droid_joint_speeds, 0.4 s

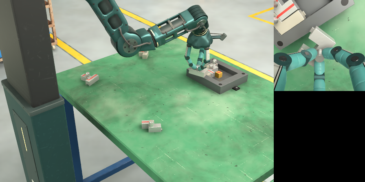R joints 17 19 89 28 -78 137, 531 -83 102, 1 1 -100, -89 -46 -1, 10, tips 0 -13 153, 12 7 152, -11 6 152. Torso joints 812. Base. Camera -443 -998 806, 50 69 -53, 80 -60 -2

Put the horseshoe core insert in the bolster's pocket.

[-0.06, 0.41, -0.76, -0.45, 0.65, 0.68, 0.85, 0.000, 0.000, 0.000, 0.000, 0.000, 0.000, 0.000, 0.000, 0.000, 0.000, 0.000, 0.000, 0.000]
